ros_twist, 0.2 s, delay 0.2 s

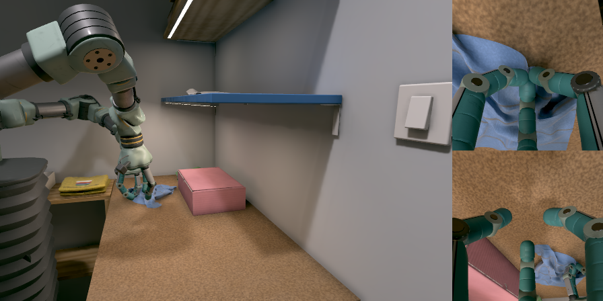R 470 -54 116, 13 11 -99, -50 86 3, 39, tips 0 -28 147, 24 14 146, -24 14 146. L 478 231 20, 2 -1 -100, -99 11 -2, 0, tips 0 10 143, 5 -4 142, -5 -3 142. Base. Camera 355 -887 385, 42 89 -17, 91 -43 1

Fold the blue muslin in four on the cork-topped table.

right_twist: {linear: {x: 0.000, y: 0.000, z: 0.000}, angular: {x: 0.00, y: 0.00, z: 0.00}}
right_gripper: {position: 0.039}
right_thumb: {thumb_x: 0.000, thumb_y: 0.000, thumb_z: 0.000}
right_index: {index_x: 0.000, index_y: 0.000, index_z: 0.000}
right_middle: {middle_x: 0.000, middle_y: 0.000, middle_z: 0.000}
left_twist: {linear: {x: 0.000, y: 0.000, z: 0.000}, angular: {x: 0.00, y: 0.00, z: 0.00}}
left_gripper: {position: 0.007}
left_thumb: {thumb_x: 0.000, thumb_y: 0.000, thumb_z: 0.000}
left_index: {index_x: 0.000, index_y: 0.000, index_z: 0.000}
left_middle: {middle_x: 0.000, middle_y: 0.000, middle_z: 0.000}
cmd_vel: {linear: {x: 0.000, y: 0.000}, angular: {z: 0.00}}
